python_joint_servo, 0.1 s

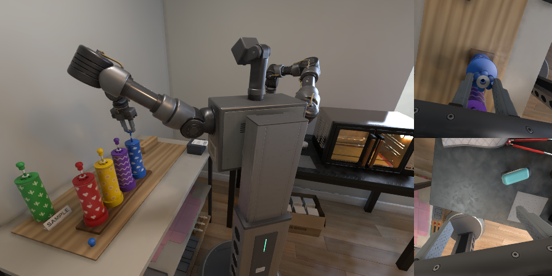R joints 126 38 -130 87 -76 28 133, 565 -386 1113, 0 0 -100, 0 -100 0, 110. L joints 15 127 -20 121 -56 29 -85, 335 546 1153, 18 -9 -98, -45 -89 0, 34. Torso joints 775. Base. Camera -647 370 1532, 88 -21 -43, -24 -97 0
right.servo_j([2.191, 0.659, -2.263, 1.515, -1.319, 0.492, 2.320])
right.gripper.move(0.110)
left.servo_j([0.269, 2.215, -0.346, 2.112, -0.977, 0.509, -1.491])
left.gripper.move(0.034)
torso.move(0.775)
base.move(0.000, 0.000, 0.000)

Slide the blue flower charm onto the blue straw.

right.servo_j([2.190, 0.657, -2.264, 1.511, -1.319, 0.494, 2.318])
left.servo_j([0.265, 2.203, -0.354, 2.117, -0.973, 0.490, -1.489])
left.gripper.move(0.029)
